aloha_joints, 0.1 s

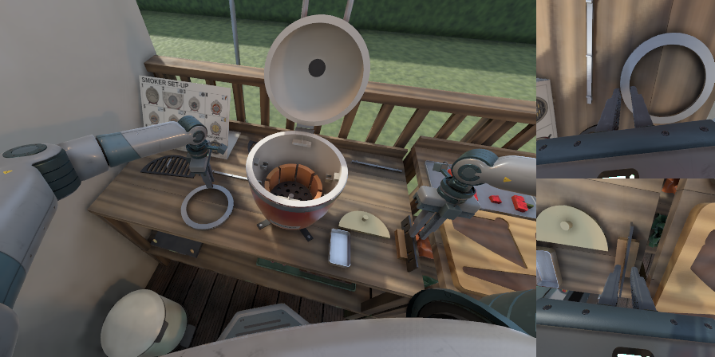R joints 94 90 -123 119 -95 72 52, 322 -517 91, -19 8 -98, -40 -92 0, 20. L joints 73 24 -95 78 77 -75 -42, 666 130 43, 0 1 -100, -99 16 0, 20. Torso joints 720. Base. Head -9 52. Camera 129 -15 718, 61 -10 -79, -16 -99 0
[1.281, 0.415, -1.665, 1.362, 1.341, -1.314, -0.736, 0.15, 1.640, 1.578, -2.153, 2.074, -1.659, 1.249, 0.900, 0.15, 0.720, 0.000, 0.000, 0.000, -0.164, 0.907]

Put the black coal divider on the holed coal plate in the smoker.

[1.281, 0.415, -1.665, 1.362, 1.341, -1.314, -0.736, 0.15, 1.622, 1.568, -2.166, 2.069, -1.669, 1.218, 0.914, 0.20, 0.720, 0.000, 0.000, 0.000, -0.162, 0.906]
